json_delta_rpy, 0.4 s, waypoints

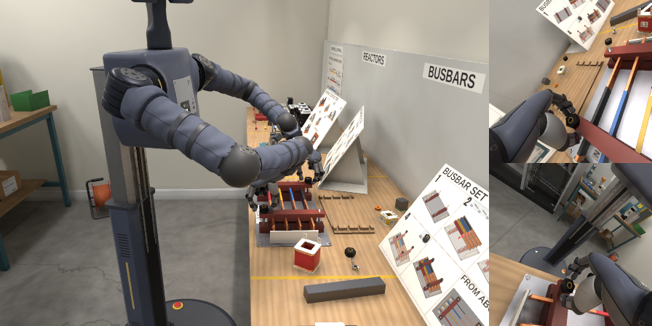R 363 -18 940, -1 0 -100, -100 -2 1, 35, tips 14 22 124, 24 72 125, 6 72 125, -10 40 66, -21 39 59. L 479 241 938, -1 0 -100, -94 33 1, 36, tips 15 -21 124, 23 -72 125, 6 -73 125, -10 -40 66, -21 -39 60. Base. Camera 559 -986 1464, -24 90 -36, 97 25 -1

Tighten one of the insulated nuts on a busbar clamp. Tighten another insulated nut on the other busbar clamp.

{"right": {"position": {"x": 0.6, "y": 0.0, "z": -0.6}, "rotation": {"roll": -0.1, "pitch": -0.3, "yaw": 8.5}, "thumb": {"thumb_x": 0.1, "thumb_y": -0.1, "thumb_z": 0.0}, "index": {"index_x": 0.0, "index_y": -0.6, "index_z": 0.0}, "middle": {"middle_x": 0.0, "middle_y": -0.1, "middle_z": 0.0}, "ring": {"ring_x": -0.1, "ring_y": 0.0, "ring_z": -0.4}, "little": {"little_x": 0.6, "little_y": 0.4, "little_z": -0.6}}, "left": {"position": {"x": 1.8, "y": -0.2, "z": 1.8}, "rotation": {"roll": -0.1, "pitch": -0.6, "yaw": 28.8}, "grip": 0.37, "thumb": {"thumb_x": -0.6, "thumb_y": -0.1, "thumb_z": 0.0}, "index": {"index_x": 0.7, "index_y": 0.8, "index_z": 0.0}, "middle": {"middle_x": 0.0, "middle_y": -0.1, "middle_z": 0.0}, "ring": {"ring_x": -0.1, "ring_y": 0.0, "ring_z": 0.0}, "little": {"little_x": 0.2, "little_y": 0.0, "little_z": 0.1}}}
